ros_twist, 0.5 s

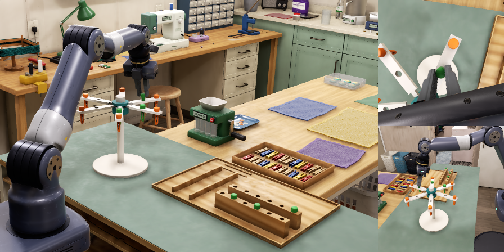R 666 230 269, 23 11 -97, 43 -90 0, 17. Base. Camera -689 -1161 869, 71 61 -35, 66 -75 4

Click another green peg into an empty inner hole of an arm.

twist: {linear: {x: -0.002, y: -0.001, z: -0.047}, angular: {x: 0.00, y: 0.00, z: 0.00}}
gripper: {position: 0.007}
cmd_vel: {linear: {x: 0.000, y: 0.000}, angular: {z: 0.000}}
